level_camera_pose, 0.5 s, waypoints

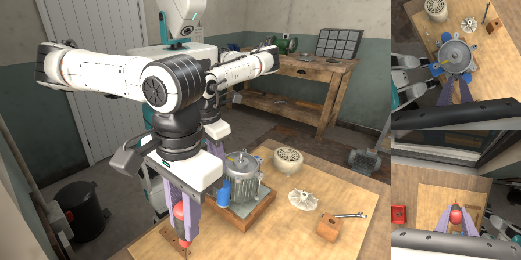R -28 337 255, 0 100 0, -71 0 71, 28. L 61 411 517, 20 98 7, 44 -2 -90, 18. Base. Camera 597, -1 49 87, 100 2 0
R493584314500600500429500571028 L515603379520598507544498410018 B500500500

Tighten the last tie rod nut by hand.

R493584314500600500429500571000 L515603379519598507598481498018
